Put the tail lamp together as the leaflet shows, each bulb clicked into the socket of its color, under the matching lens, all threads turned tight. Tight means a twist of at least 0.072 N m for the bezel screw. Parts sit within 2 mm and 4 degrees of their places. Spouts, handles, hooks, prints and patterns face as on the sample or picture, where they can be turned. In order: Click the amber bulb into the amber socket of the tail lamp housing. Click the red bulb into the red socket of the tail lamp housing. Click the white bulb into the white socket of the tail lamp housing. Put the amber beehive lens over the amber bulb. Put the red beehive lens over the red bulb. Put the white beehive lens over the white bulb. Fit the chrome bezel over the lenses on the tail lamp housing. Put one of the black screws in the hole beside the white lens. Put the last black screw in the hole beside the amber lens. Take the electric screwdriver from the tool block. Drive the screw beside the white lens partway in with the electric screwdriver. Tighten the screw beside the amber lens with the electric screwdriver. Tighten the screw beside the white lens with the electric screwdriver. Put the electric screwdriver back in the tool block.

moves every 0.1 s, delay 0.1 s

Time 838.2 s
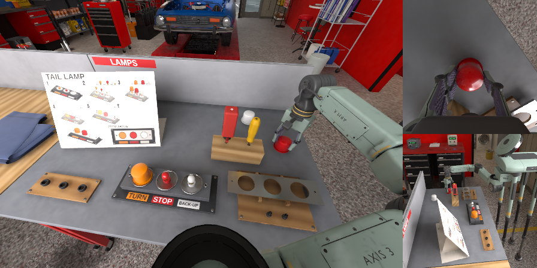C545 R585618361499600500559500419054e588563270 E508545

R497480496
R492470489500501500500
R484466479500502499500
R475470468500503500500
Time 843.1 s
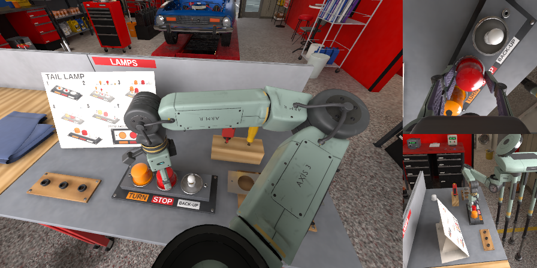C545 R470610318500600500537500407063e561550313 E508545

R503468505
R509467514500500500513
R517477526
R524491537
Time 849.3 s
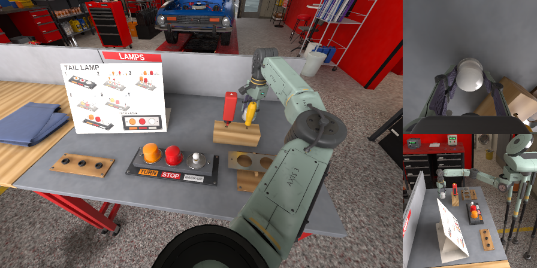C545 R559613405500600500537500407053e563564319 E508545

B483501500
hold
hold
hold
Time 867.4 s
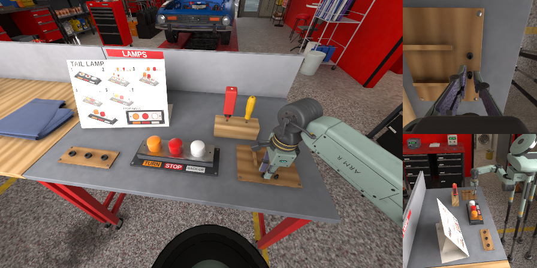C545 R556618325500600500486500401015e591568242 E508545

hold
R500500500500500500485
hold
hold
hold
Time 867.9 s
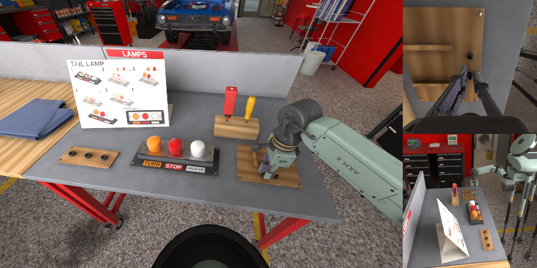C545 R556618325500600500486500401009e591568242 E508545

hold
hold
hold
R500495500
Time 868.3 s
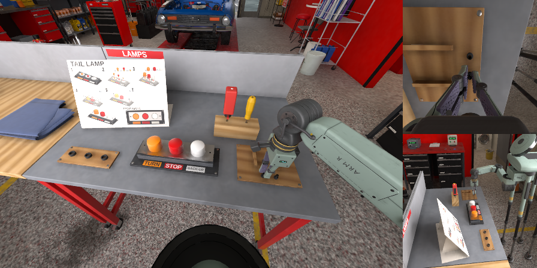C545 R556618325500600500486500401008e591568242 E508545

R499488501
R495479503
R488473505
R476475510
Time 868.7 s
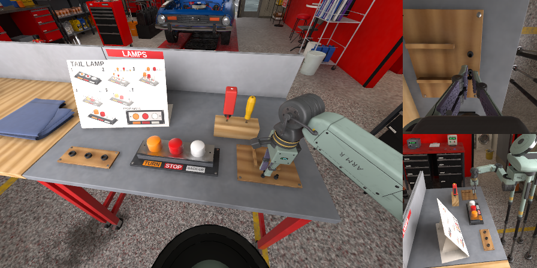C545 R556613326500600500486500401008e590565243 E508545

R464482516
R457487519
R455489520
R454489520
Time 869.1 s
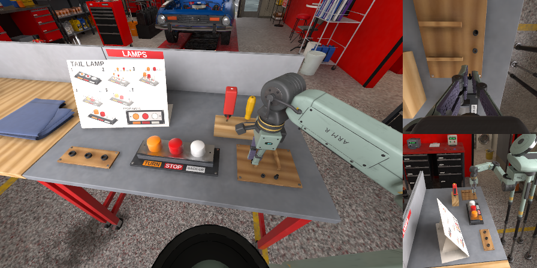C545 R542605331501600499486499401008e589558256 E508545

R453490520
R454490520
R455490519
R462494516501500501500
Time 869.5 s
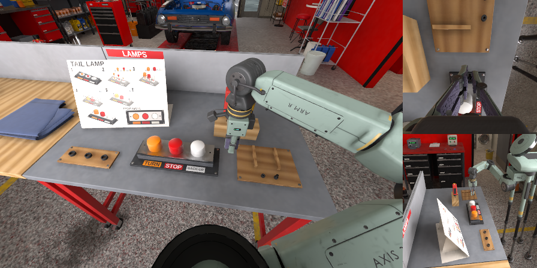C545 R523600340501600499486499401008e584550275 E508545

R471500512
R483512508
R492522504
R498522501
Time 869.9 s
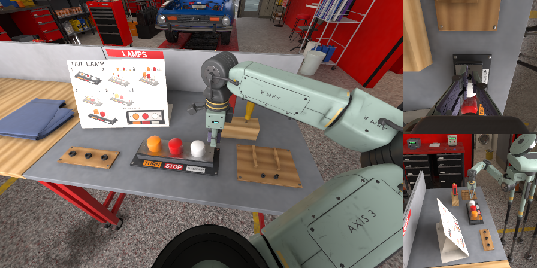C545 R510601345500600500486500401008e578548287 E508545

R500516500
R500508500
R500503500
hold
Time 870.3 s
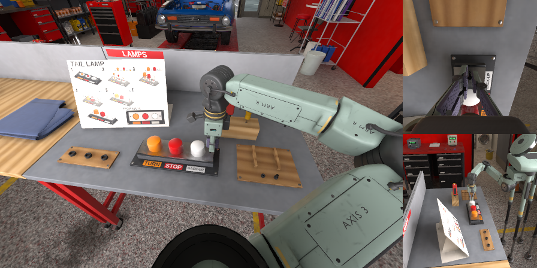C545 R509608346500600500486500401008e579551288 E508545

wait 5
R501501501
R501502501
R500504500
R500505500
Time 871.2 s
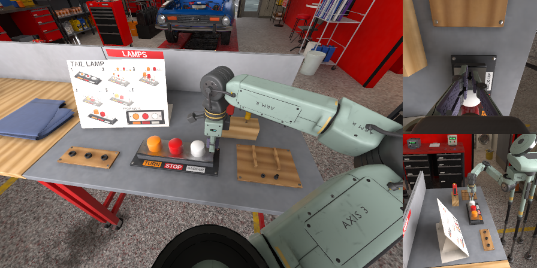C545 R510608346500600500486500401008e579551288 E508545

R500505500
R500505500
R500505499
R500505499
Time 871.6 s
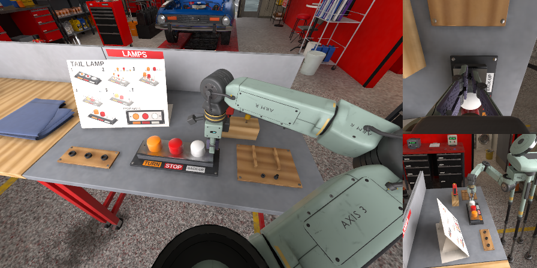C545 R509610346500600500486500401008e579552288 E508545

R500505500
R500505500
hold
R500501500
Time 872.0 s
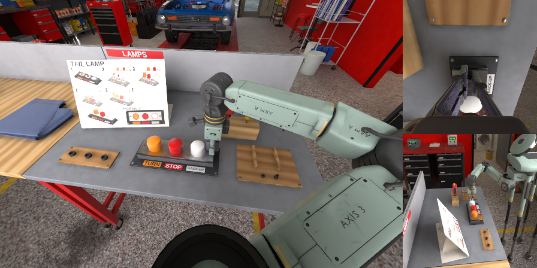C545 R509612346500600500486500401008e580553288 E508545

hold
hold
R500500500500500500510
R500500500500500500509
hold
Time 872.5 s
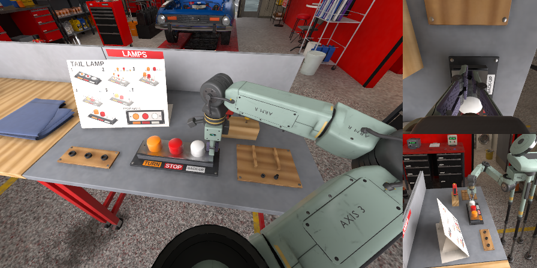C545 R509613346500600500486500401009e580553288 E508545

hold
hold
hold
R500497500
R500492500
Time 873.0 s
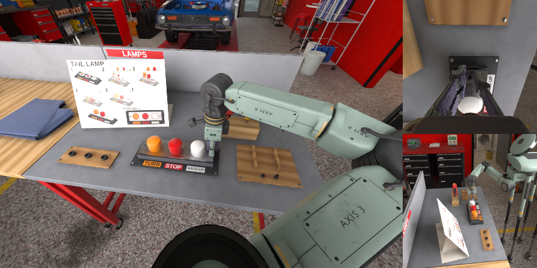C545 R509613346500600500486500401017e580553288 E508545

R501481500
R503470499
R511468496500500500505
R522473491
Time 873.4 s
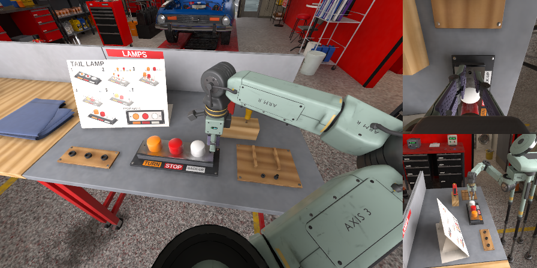C545 R510603345500600500486500401017e579550287 E508545

R533487487
R543500483
R548508481
R550510480
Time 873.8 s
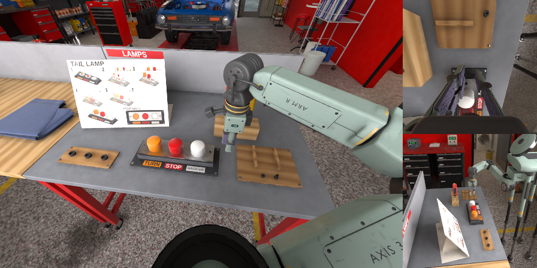C545 R526599339499600500486500401022e584550275 E508545

R549510481
R549510481
R550510481e505512457
R548510481e499497455
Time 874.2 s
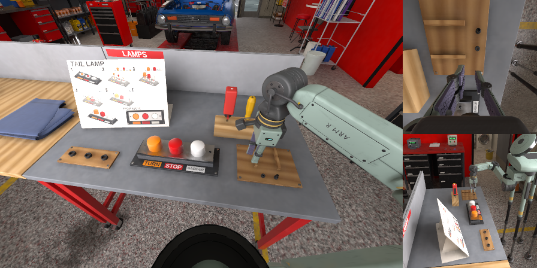C545 R546603331499600500486500401022e589559255 E508545

R543513483e497496461
R535518486e498505472
R523520492
R511518496
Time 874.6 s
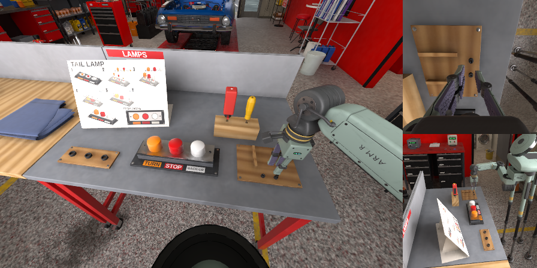C545 R563610324499600500486500401022e589560239 E508545

R503511499
R500505500
R500501500
hold
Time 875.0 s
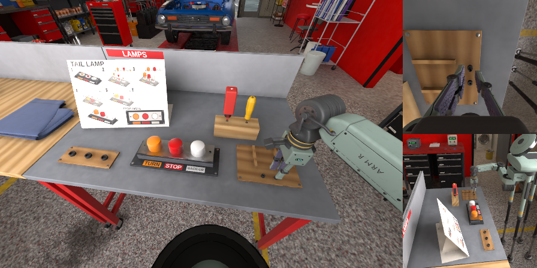C545 R565614324499600500486500401022e589563237 E508545

hold
R499504500500500500493
R499508500
R499510500
R499509500
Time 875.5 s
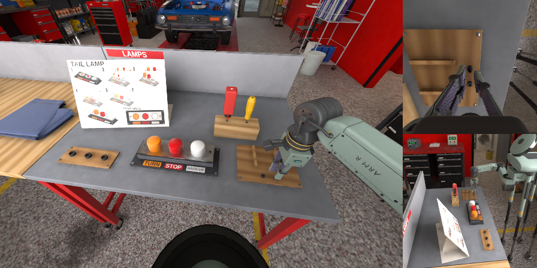C545 R564616324500600500486500401015e589564237 E508545

R499506500
hold
hold
R500500500500500500485
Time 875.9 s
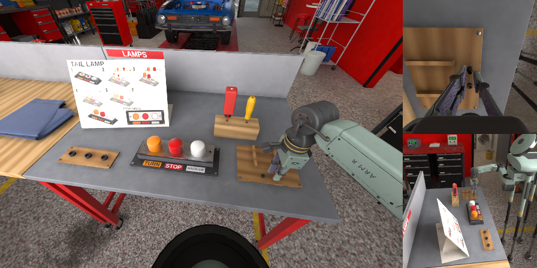C545 R564618324500600500486500401015e590565237 E508545

hold
hold
hold
hold
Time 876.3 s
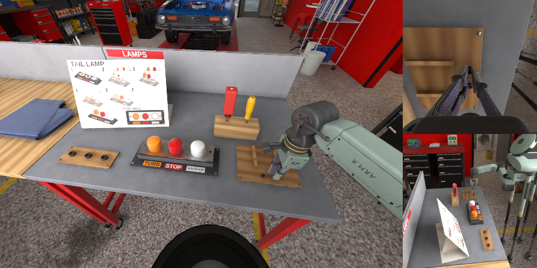C545 R564618324500600500486500401009e590565237 E508545

hold
R500499500
R500494500
R499487500
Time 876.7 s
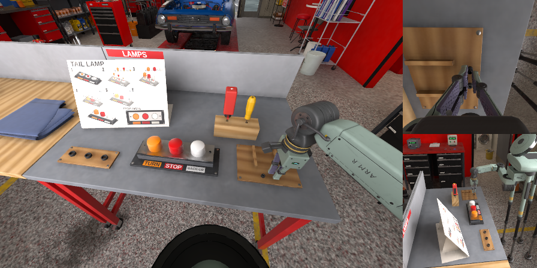C545 R564618324500600500486500401008e590565237 E508545

R494478502
R485472504
R470476507
R457484510
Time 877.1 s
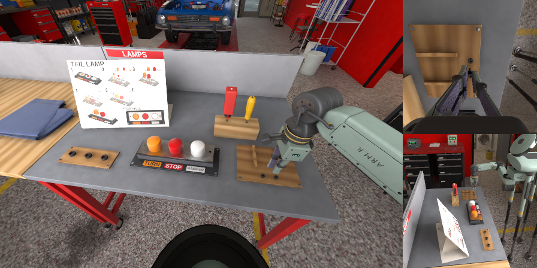C545 R560608325500600500486500401008e589560239 E508545

R449489513
R448490513
R448491512
R447491513
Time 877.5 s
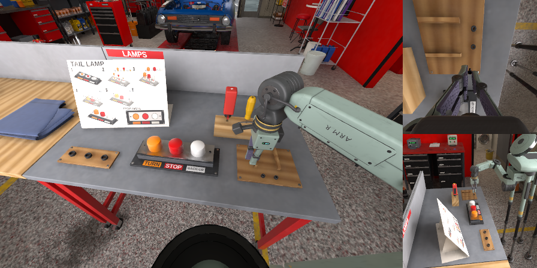C545 R539604330500600500486500401008e588553252 E508545

R447490514
R448490514e487490548
R447490515e485497553
R448491514e481495550
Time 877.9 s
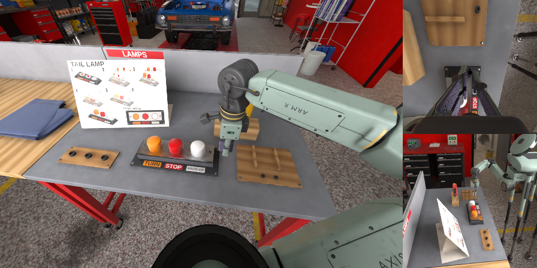C545 R517600336500600500486500401008e583546271 E508545

R448490515e477498552
R449490515e474501552
R448492515e469496548
R448495514e465492543
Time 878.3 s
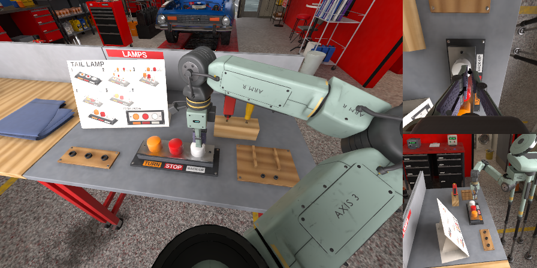C545 R495596342500600500486500401008e574545294 E508545

R448496513e464503545
R447498514e461506544
R447501514e458501538
R447502513
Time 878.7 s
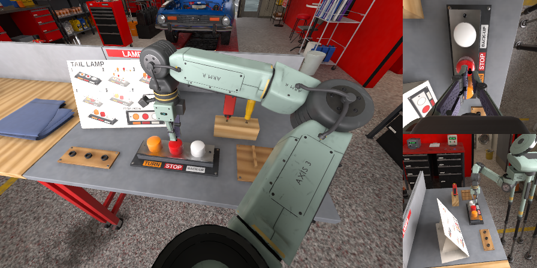C545 R473594348500600499486499401008e558545313 E508545

R446503512
R447505513
R451507512
R460510510
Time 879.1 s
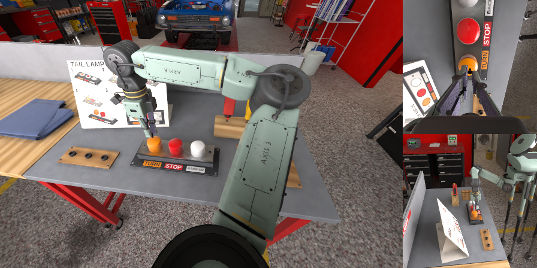C545 R450596353500600499486499401008e539543326 E508545

R475519506
R488527504
R496526502
R499518500
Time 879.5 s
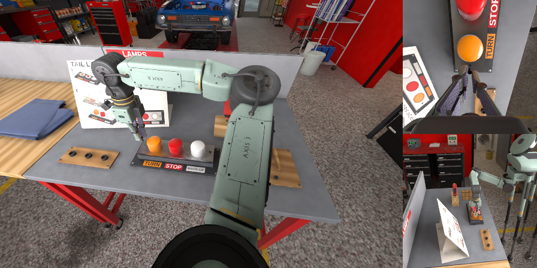C545 R441605356500600500486500401008e528546331 E508545

R500509500
R501503500
hold
hold
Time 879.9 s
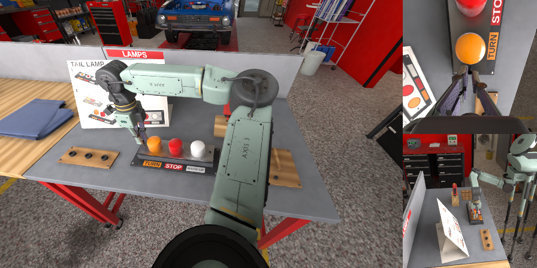C545 R441608356500600500486500401008e528548332 E508545

hold
R500501500
R499503500
R499505500
R500505500
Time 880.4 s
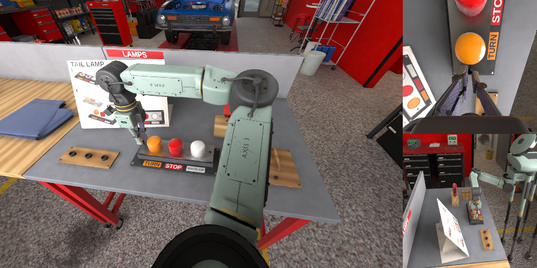C545 R441609356500600500486500401008e528549332 E508545

R500505500
R500505500
R500506500
R500506500
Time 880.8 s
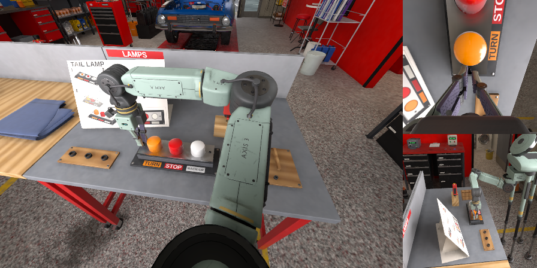C545 R441611356499600500486500401008e528550332 E508545

R500505500
R500503500
R500502500
hold
